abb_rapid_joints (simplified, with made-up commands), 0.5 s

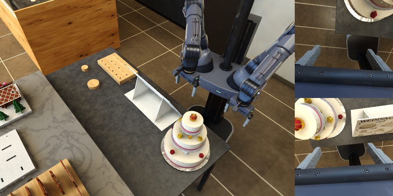R joints -36 34 -10 78 -13 77 44, 479 -36 398, 0 0 -100, -23 -97 -1, 110. L joints -12 16 -13 114 -21 51 1, 392 241 281, 0 0 -100, -19 -98 0, 110. Torso joints 587. Base. Camera 1243 319 1235, -52 -41 -75, -63 78 0
T_ROB_R: MoveAbsJ [-35.5,34.2,-9.5,78.2,-12.7,77.3,44.3], v10, fine, tool0;
T_ROB_R: g_MoveTo 110.0;
T_ROB_L: MoveAbsJ [-11.9,16.1,-13.3,114.4,-21.1,51.5,1.5], v10, fine, tool0;
T_ROB_L: g_MoveTo 110.0;
Set_torso [586.5];
Set_base [0.0,0.0,0.0];

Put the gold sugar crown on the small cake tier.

T_ROB_R: MoveAbsJ [-35.5,33.7,-9.6,78.8,-12.7,77.4,44.3], v10, fine, tool0;
T_ROB_L: MoveAbsJ [-12.0,16.1,-13.3,114.5,-21.2,51.4,1.5], v10, fine, tool0;
Set_base [0.2,0.0,0.0];
